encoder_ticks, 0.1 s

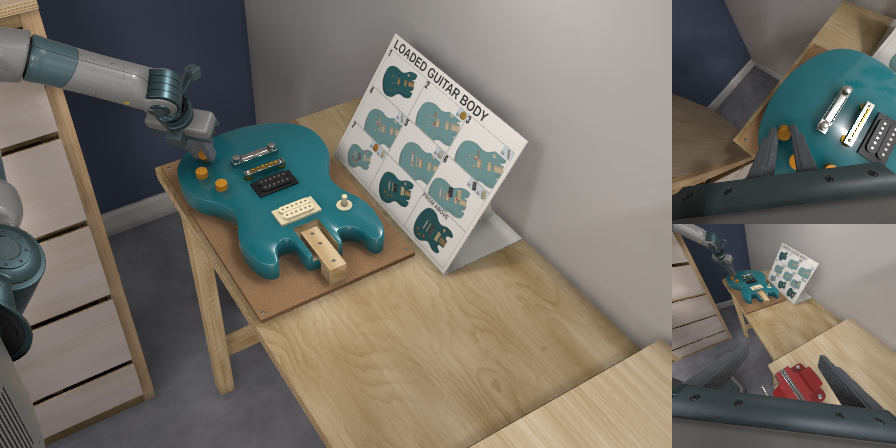R joints 75 37 -37 114 -79 86 -1, 551 -70 368, 14 73 -67, 98 -21 -3, 128. L joints 58 118 -86 107 -112 52 76, 254 837 79, 15 43 -89, 95 -32 0, 23. Torso joints 694. Base. Camera 491 -440 1101, 2 72 -70, 100 -4 -1
2904,2465,1622,3347,1145,3032,2034,128,2709,3387,1071,3270,769,2641,2911,23,694,0,0,2048

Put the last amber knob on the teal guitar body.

2905,2464,1622,3346,1145,3032,2034,128,2710,3387,1075,3266,769,2640,2908,13,694,0,0,2048
